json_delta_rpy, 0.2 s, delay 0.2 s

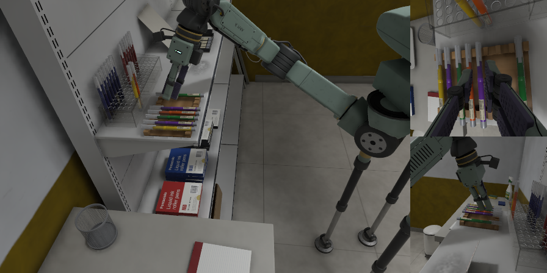R 801 -139 293, 45 15 -88, -36 -87 -33, 17. Base. Camera 786 532 728, -8 -73 -68, -98 17 -7

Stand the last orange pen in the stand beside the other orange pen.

{"arm": {"position": {"x": -2.1, "y": -2.7, "z": -2.9}, "rotation": {"roll": 6.6, "pitch": 4.2, "yaw": 4.5}}}
